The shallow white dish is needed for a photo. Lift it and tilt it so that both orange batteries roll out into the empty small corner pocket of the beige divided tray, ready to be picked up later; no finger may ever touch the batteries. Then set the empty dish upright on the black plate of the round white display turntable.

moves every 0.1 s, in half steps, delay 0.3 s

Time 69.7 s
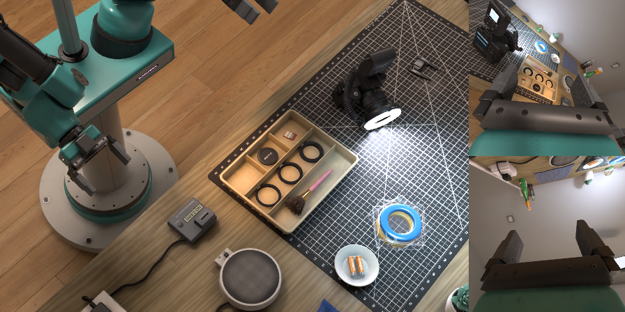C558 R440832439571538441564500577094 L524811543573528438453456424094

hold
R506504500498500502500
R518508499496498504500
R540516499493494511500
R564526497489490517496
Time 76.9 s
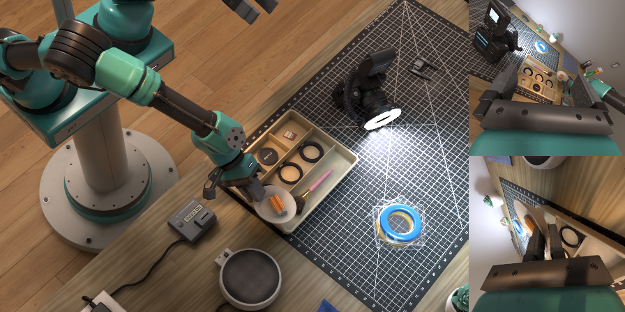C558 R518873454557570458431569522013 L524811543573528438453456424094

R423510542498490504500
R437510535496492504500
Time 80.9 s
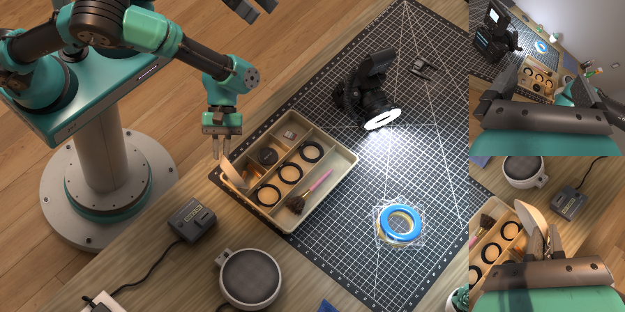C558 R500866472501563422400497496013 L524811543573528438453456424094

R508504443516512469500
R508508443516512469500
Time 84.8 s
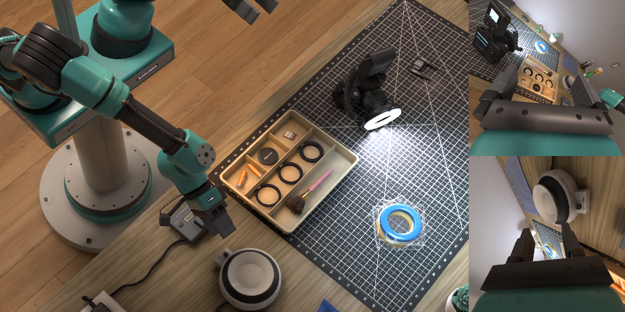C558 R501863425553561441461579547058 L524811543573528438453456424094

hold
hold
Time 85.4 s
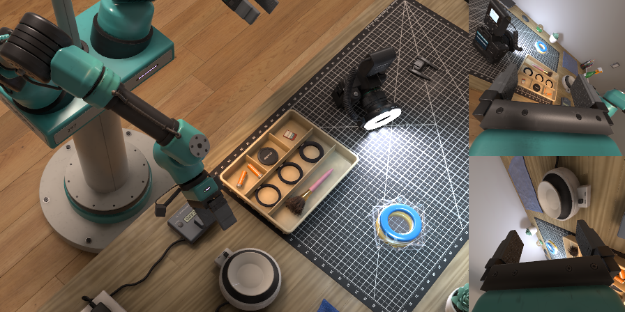C558 R500860427553561441461579547094 L524811543573528438453456424094

hold
hold
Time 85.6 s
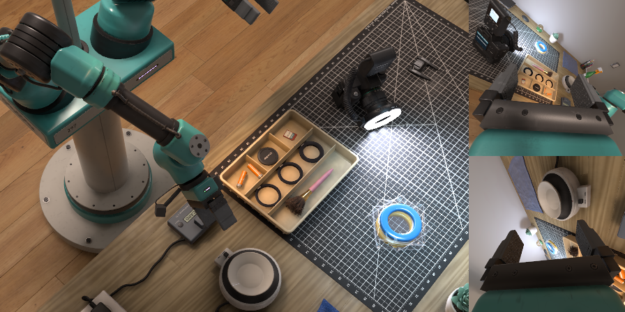C558 R500860427553561441461579547094 L524811543573528438453456424094

hold
hold
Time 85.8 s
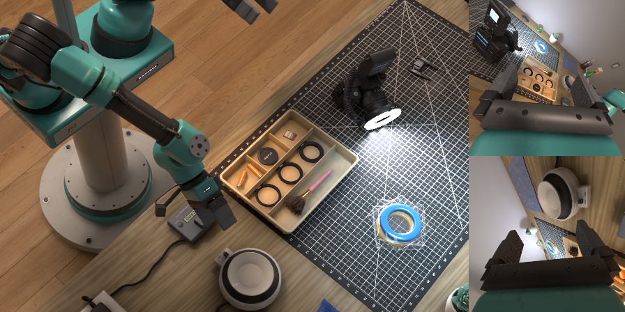C558 R500860427553561441461579547094 L524811543573528438453456424094

hold
hold
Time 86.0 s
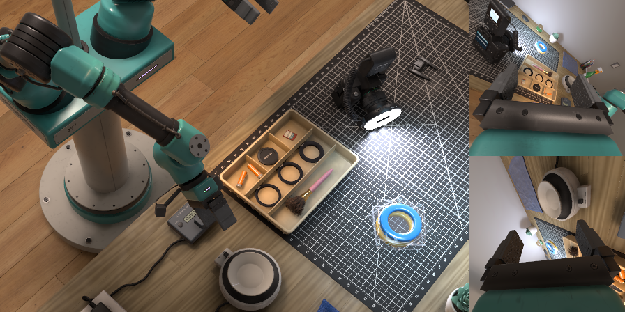C558 R500860427553561441461579547094 L524811543573528438453456424094

done
